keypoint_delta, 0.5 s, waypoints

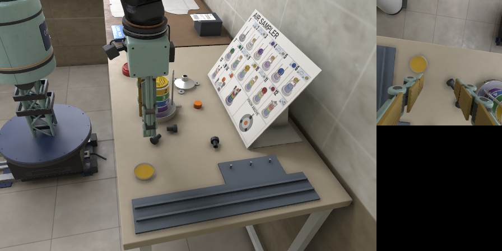R -74 493 577, -1 100 2, -24 -2 97, 68. Base. Camera 632, 4 66 75, 100 -7 0

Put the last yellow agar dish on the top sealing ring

R494578433503499495504503495 B500500500
